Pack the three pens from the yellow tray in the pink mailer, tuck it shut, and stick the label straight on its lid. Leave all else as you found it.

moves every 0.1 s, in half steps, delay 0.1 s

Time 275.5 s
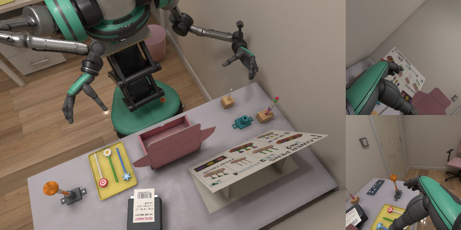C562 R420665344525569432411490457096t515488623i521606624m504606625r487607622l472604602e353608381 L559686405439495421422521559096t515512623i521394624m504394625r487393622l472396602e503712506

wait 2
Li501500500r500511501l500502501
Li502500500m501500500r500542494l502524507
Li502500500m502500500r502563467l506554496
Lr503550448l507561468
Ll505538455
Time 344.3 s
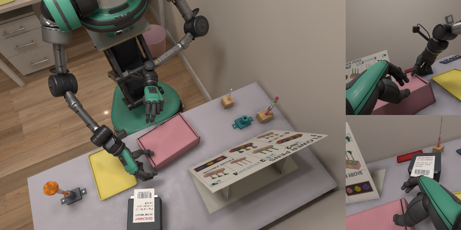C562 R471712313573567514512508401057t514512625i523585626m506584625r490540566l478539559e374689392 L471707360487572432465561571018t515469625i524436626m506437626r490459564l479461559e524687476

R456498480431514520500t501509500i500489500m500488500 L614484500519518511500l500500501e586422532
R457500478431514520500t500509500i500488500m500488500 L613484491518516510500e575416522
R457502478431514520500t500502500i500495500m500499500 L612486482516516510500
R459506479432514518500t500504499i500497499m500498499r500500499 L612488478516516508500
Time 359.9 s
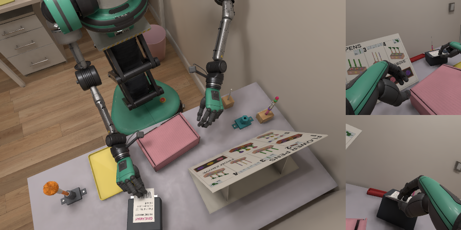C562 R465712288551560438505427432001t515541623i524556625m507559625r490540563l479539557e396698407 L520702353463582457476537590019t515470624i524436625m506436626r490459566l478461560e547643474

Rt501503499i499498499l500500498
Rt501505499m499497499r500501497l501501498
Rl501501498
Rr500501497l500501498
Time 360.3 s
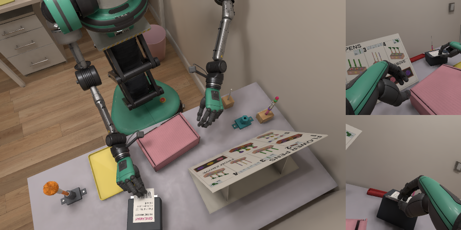C562 R466712289551560438505427432000t515542623i523555624m506559625r490540560l479540554e396698407 L520702353463582457476537590019t515470624i524436625m506436626r490459566l478461560e547643474

Ri500497500m500496499l500500498
Rr500501498l500501498
Rm500495498
R501500503t501505498i499497499r500501499l500501499
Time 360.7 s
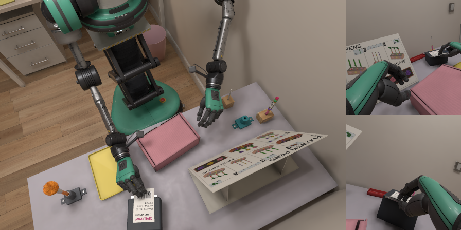C562 R465712289551560438505427432000t515542623i523555625m506559625r490541557l478541552e396698407 L520702353463582457476537590019t515470624i524436625m506436626r490459566l478461560e547643474

Rr500501499
Rt501506498i499497499m500495498
Rt502507498i500496499m500494498r499501499
R501496504t502509497
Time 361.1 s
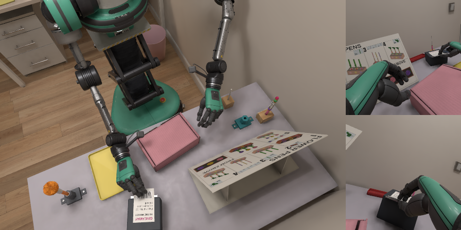C562 R466712289551560438505427432000t515542623i523555625m506559625r490542556l478542551e397698407 L520702353463582457476537590019t515470624i524436625m506436626r490459566l478461560e547643474

R499492508i499495498m499493497
R499482515i499494498r500501500
R497474520
R496466522m500496499
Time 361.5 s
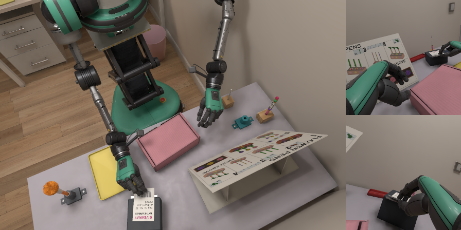C562 R466710291551560438505427432000t516543623i524554625m506556624r490543556l478542551e393699408 L520702353463582457476537590019t515470624i524436625m506436626r490459566l478461560e547643474

R498460523
R498450525
R500442525
R499432527
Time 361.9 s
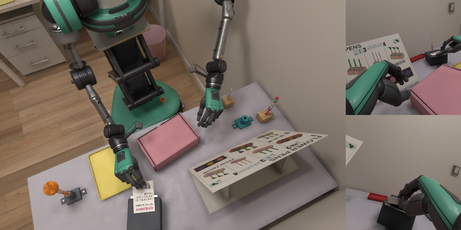C562 R465701296551560439504427432000t516543623i524554625m506556625r490543556l478542551e387700409 L520702353463582457476537590019t515470624i524436625m506436626r490459566l478461560e547643474

R498424529
R507430541498494499500
R519452560494484498500t500509497i498494498m500496498
R530476576492474497500e451500508
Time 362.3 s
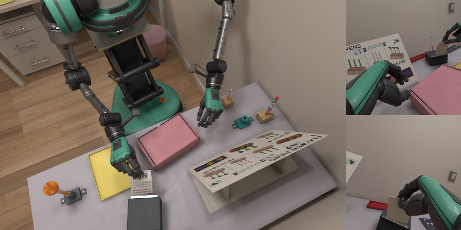C562 R466687304552560439506426433000t516543623i524554625m506556625r490543556l478542551e380700408 L520702353463582457476537590019t515470624i524436625m506436626r490459566l478461560e547643474

R537490587492468497500e444498508
R541496593492466497500e447496507
R543500596491464495500
R543498594491464495500
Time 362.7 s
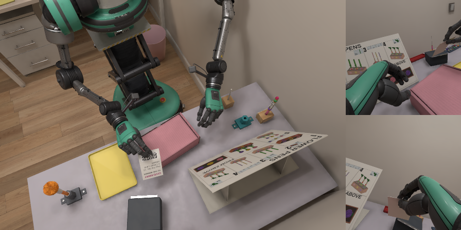C562 R473685320564556448517423438000t515544623i523554625m506556625r490543556l478542551e372700410 L520702353463582457476537590019t515470624i524436625m506436626r490459566l478461560e547643474

R543498594491464497500
R540498586492468497500
R531500568494472498500
R521500543496482499500
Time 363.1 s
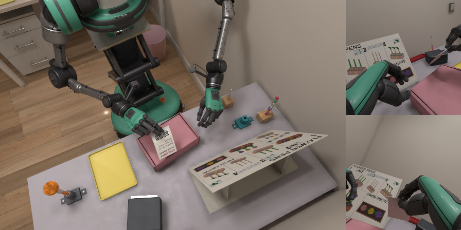C562 R482685340576552461529419449000t515544623i523554625m506556625r490543556l478542551e365699411 L520702353463582457476537590019t515470624i524436625m506436626r490459566l478461560e547643474

R510498520
hold
R500498500500498500500
hold
